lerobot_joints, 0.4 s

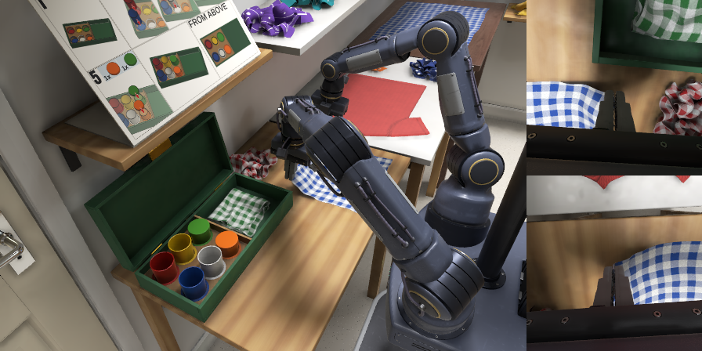R joints -24 28 -39 90 -2 56 -100, 511 -290 75, 13 0 -99, -99 -1 -13, 2. L joints -21 46 20 78 -37 69 -38, 510 -29 74, 12 0 -99, 99 1 12, 2. Torso joints 331. Base. Camera 93 744 802, 42 -65 -64, -87 -49 -8
{"right_j1.pos": -24.1, "right_j2.pos": 27.8, "right_j3.pos": -38.6, "right_j4.pos": 89.9, "right_j5.pos": -1.8, "right_j6.pos": 56.5, "right_j7.pos": -100.4, "right_grip.pos": 2, "left_j1.pos": -20.8, "left_j2.pos": 45.8, "left_j3.pos": 20.2, "left_j4.pos": 77.9, "left_j5.pos": -37.5, "left_j6.pos": 69.3, "left_j7.pos": -37.8, "left_grip.pos": 2, "t1.pos": 331.0, "forward.pos": 0.0, "left.pos": 0.0, "turn_left.pos": 0.0}

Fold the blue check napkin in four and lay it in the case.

{"right_j1.pos": -17.7, "right_j2.pos": 37.5, "right_j3.pos": -35.2, "right_j4.pos": 79.2, "right_j5.pos": 2.1, "right_j6.pos": 60.8, "right_j7.pos": -102.1, "right_grip.pos": 4, "left_j1.pos": -18.8, "left_j2.pos": 53.8, "left_j3.pos": 19.6, "left_j4.pos": 67.1, "left_j5.pos": -36.6, "left_j6.pos": 72.4, "left_j7.pos": -43.6, "left_grip.pos": 3, "t1.pos": 331.1, "forward.pos": 0.0, "left.pos": 0.0, "turn_left.pos": 0.0}
